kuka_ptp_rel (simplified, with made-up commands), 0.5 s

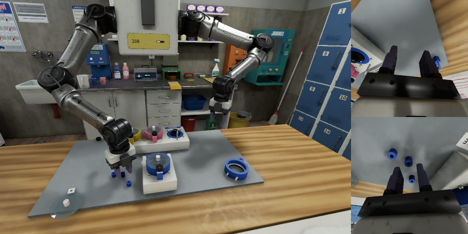R joints 45 25 -80 76 53 -71 24, 493 -135 51, 0 0 -100, -49 87 0, 31. L joints 55 67 -100 123 52 -64 23, 316 319 154, 0 0 -100, 68 74 0, 50. Torso joints 574. Base. Camera 1000 -38 504, -89 18 -42, 19 98 2

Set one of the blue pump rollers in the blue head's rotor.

L: PTP_REL {A1 -2.32, A2 3.08, A3 2.24, A4 -1.73, A5 1.26, A6 2.31, A7 10.72}
